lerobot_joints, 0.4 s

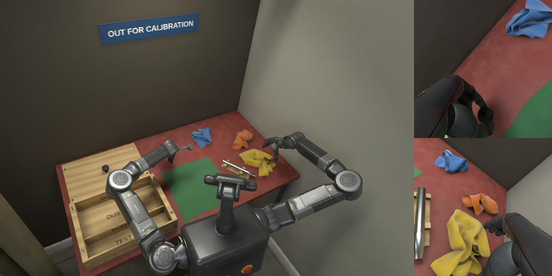R joints 33 123 -25 113 114 -45 9, 405 -473 999, 0 0 -100, 100 0 0, 96, tips 15 -12 123, 21 106 124, 4 106 125, -13 107 122, -28 104 102. L joints 113 19 -104 83 73 -61 61, 619 15 906, -1 0 -100, -98 20 1, 11, tips 15 -28 124, 15 -65 125, 7 -45 62, -10 -42 56, -22 -42 51. Torso joints 192. Base. Camera -317 306 2026, 64 -34 -69, -39 -92 9
{"right_j1.pos": 32.8, "right_j2.pos": 123.4, "right_j3.pos": -24.8, "right_j4.pos": 112.6, "right_j5.pos": 114.0, "right_j6.pos": -45.0, "right_j7.pos": 8.7, "right_grip.pos": 100, "right_thumb_x.pos": 14.9, "right_thumb_y.pos": -12.0, "right_thumb_z.pos": 123.1, "right_index_x.pos": 21.1, "right_index_y.pos": 105.6, "right_index_z.pos": 124.2, "right_middle_x.pos": 3.9, "right_middle_y.pos": 106.3, "right_middle_z.pos": 125.3, "right_ring_x.pos": -12.6, "right_ring_y.pos": 106.7, "right_ring_z.pos": 121.6, "right_little_x.pos": -28.2, "right_little_y.pos": 104.3, "right_little_z.pos": 102.2, "left_j1.pos": 112.8, "left_j2.pos": 18.6, "left_j3.pos": -104.0, "left_j4.pos": 83.3, "left_j5.pos": 72.9, "left_j6.pos": -61.0, "left_j7.pos": 61.2, "left_grip.pos": 12, "left_thumb_x.pos": 15.1, "left_thumb_y.pos": -28.3, "left_thumb_z.pos": 123.7, "left_index_x.pos": 15.1, "left_index_y.pos": -64.6, "left_index_z.pos": 124.7, "left_middle_x.pos": 6.7, "left_middle_y.pos": -44.7, "left_middle_z.pos": 62.4, "left_ring_x.pos": -10.3, "left_ring_y.pos": -42.3, "left_ring_z.pos": 56.1, "left_little_x.pos": -22.0, "left_little_y.pos": -41.6, "left_little_z.pos": 50.9, "t1.pos": 191.8, "forward.pos": 0.0, "left.pos": 0.0, "turn_left.pos": 0.0}

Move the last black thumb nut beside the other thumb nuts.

{"right_j1.pos": 32.7, "right_j2.pos": 123.4, "right_j3.pos": -24.9, "right_j4.pos": 112.6, "right_j5.pos": 114.0, "right_j6.pos": -45.0, "right_j7.pos": 8.7, "right_grip.pos": 100, "right_thumb_x.pos": 14.9, "right_thumb_y.pos": -12.0, "right_thumb_z.pos": 123.1, "right_index_x.pos": 21.1, "right_index_y.pos": 105.6, "right_index_z.pos": 124.3, "right_middle_x.pos": 3.9, "right_middle_y.pos": 106.3, "right_middle_z.pos": 125.3, "right_ring_x.pos": -12.6, "right_ring_y.pos": 106.7, "right_ring_z.pos": 121.6, "right_little_x.pos": -28.2, "right_little_y.pos": 104.3, "right_little_z.pos": 102.2, "left_j1.pos": 110.0, "left_j2.pos": 19.2, "left_j3.pos": -104.5, "left_j4.pos": 71.5, "left_j5.pos": 75.3, "left_j6.pos": -57.0, "left_j7.pos": 51.9, "left_grip.pos": 0, "left_thumb_x.pos": 15.9, "left_thumb_y.pos": -38.6, "left_thumb_z.pos": 121.0, "left_index_x.pos": 16.3, "left_index_y.pos": -55.0, "left_index_z.pos": 122.1, "left_middle_x.pos": 6.7, "left_middle_y.pos": -44.8, "left_middle_z.pos": 62.3, "left_ring_x.pos": -10.1, "left_ring_y.pos": -42.1, "left_ring_z.pos": 56.4, "left_little_x.pos": -21.4, "left_little_y.pos": -41.1, "left_little_z.pos": 51.1, "t1.pos": 192.2, "forward.pos": 0.0, "left.pos": 0.0, "turn_left.pos": 0.0}
